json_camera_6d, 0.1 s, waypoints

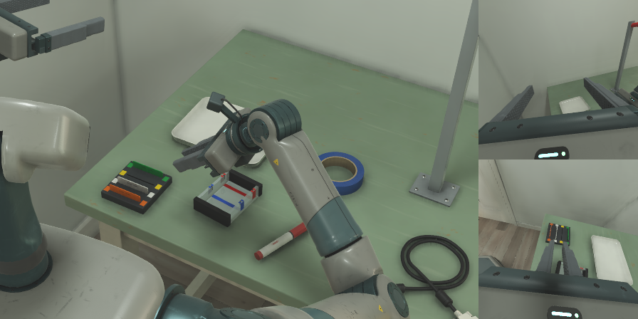R -101 1 1504, -62 23 75, 49 -64 59, 21. L -290 -253 1362, 62 -34 70, 77 43 -47, 128. Camera 1148, 2 -76 -66
{"right": {"position": [-0.101, 0.001, 1.504], "rotation": [-0.619, -0.731, -0.285, 0.487, -0.643, 0.591], "gripper": 0.021}, "left": {"position": [-0.290, -0.253, 1.362], "rotation": [0.141, -0.835, -0.533, 0.770, 0.431, -0.471], "gripper": 0.128}}

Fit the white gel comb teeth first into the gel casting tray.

{"right": {"position": [-0.137, 0.003, 1.529], "rotation": [-0.624, -0.739, -0.254, 0.482, -0.620, 0.619], "gripper": 0.021}, "left": {"position": [-0.290, -0.253, 1.362], "rotation": [0.141, -0.834, -0.534, 0.769, 0.432, -0.471], "gripper": 0.128}}
